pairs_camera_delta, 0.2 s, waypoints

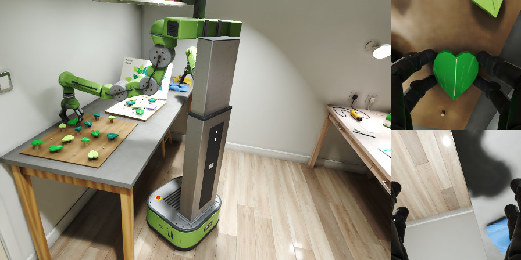R -53 -373 1987, -10 89 45, -90 -28 34, 126, tips 18 -74 147, 18 74 147, -18 74 147, -18 -74 147. L -727 -51 1446, -10 89 45, -99 -7 -9, 47, tips 18 32 146, 18 -32 147, -18 -31 147, -18 31 146. Base. Camera 714, 10 -89 -45

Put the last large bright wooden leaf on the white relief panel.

R: position x=+0 y=+0 z=+0 rotation rx=+0.0 ry=+0.0 rz=+0.1 | L: position x=+0 y=+0 z=+0 grip=-16 thumb thumb_x=+0 thumb_y=-3 thumb_z=+0 index index_x=+0 index_y=+6 index_z=-1 middle middle_x=+0 middle_y=+6 middle_z=-1 ring ring_x=+0 ring_y=-4 ring_z=-1 | base forward=+0 left=+0 turn_left=+0.0
